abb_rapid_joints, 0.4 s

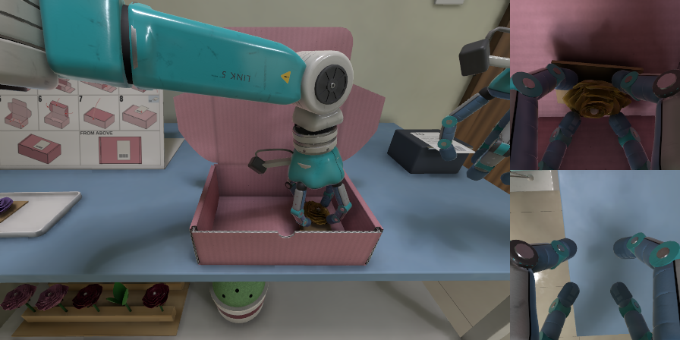R joints 49 68 -45 120 83 -88 105, 396 -280 154, 4 12 -99, 69 -72 -6, 45, tips 0 -29 123, 29 0 123, 0 29 123, -29 0 123. L joints 77 0 -79 56 -101 70 113, 446 -107 30, 0 -17 -99, 73 68 -11, 41, tips 0 27 122, 28 0 123, 0 -27 122, -27 0 122. Torso joints 453. Base. Head 0 32. Camera 166 0 287, 85 0 -53, 0 -100 0
T_ROB_R: MoveAbsJ [48.9,68.2,-45.2,120.3,83.3,-88.3,105.0], vmax, fine, tool0;
T_ROB_R: g_MoveTo 44.6;
T_ROB_R: Set_thumb [0.0,-29.0,123.1];
T_ROB_R: Set_index [29.1,0.0,122.9];
T_ROB_R: Set_middle [0.0,29.1,123.1];
T_ROB_R: Set_ring [-29.4,0.0,123.4];
T_ROB_L: MoveAbsJ [76.7,0.4,-78.7,56.0,-101.2,69.5,113.2], vmax, fine, tool0;
T_ROB_L: g_MoveTo 41.2;
T_ROB_L: Set_thumb [0.0,27.5,121.8];
T_ROB_L: Set_index [27.7,0.0,122.8];
T_ROB_L: Set_middle [0.0,-27.1,122.5];
T_ROB_L: Set_ring [-26.8,0.0,122.1];
Set_torso [452.6];
Set_base [0.0,0.0,0.0];
Set_head [-0.1,31.9];

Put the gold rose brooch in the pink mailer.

T_ROB_R: g_MoveTo 45.1;
T_ROB_R: Set_thumb [0.0,-29.2,123.5];
T_ROB_R: Set_index [28.8,0.0,123.6];
T_ROB_R: Set_middle [0.0,29.4,123.6];
T_ROB_R: Set_ring [-28.7,0.0,123.6];
T_ROB_L: MoveAbsJ [76.6,0.1,-78.9,55.7,-101.3,69.5,113.1], vmax, fine, tool0;
T_ROB_L: g_MoveTo 63.9;
T_ROB_L: Set_thumb [0.0,38.3,122.8];
T_ROB_L: Set_index [40.3,0.0,122.8];
T_ROB_L: Set_middle [0.0,-40.7,123.3];
T_ROB_L: Set_ring [-40.6,0.0,123.0];
